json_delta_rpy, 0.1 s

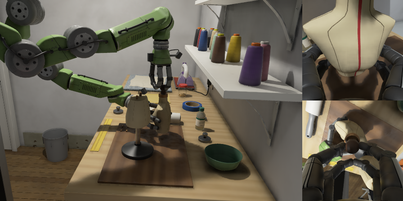R 617 13 1142, 2 -2 -100, 29 -96 3, 20, tips 18 -19 146, 18 18 146, -18 6 141, -18 -4 141. L 636 16 996, 78 -56 -28, -58 -81 0, 85, tips 18 53 147, 18 -49 146, -18 -46 146, -18 46 147. Base. Camera 460 -918 1410, 13 94 -33, 99 -12 4

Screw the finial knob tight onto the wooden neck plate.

{"right": {"position": {"x": 0.5, "y": 4.1, "z": -0.1}, "rotation": {"roll": 0.3, "pitch": -0.4, "yaw": -12.6}, "grip": 0.04, "index": {"index_x": 0.0, "index_y": 0.8, "index_z": 1.0}, "middle": {"middle_x": 0.0, "middle_y": 2.3, "middle_z": 2.1}, "ring": {"ring_x": 0.0, "ring_y": -2.2, "ring_z": 2.0}}, "left": {"grip": 0.56}}
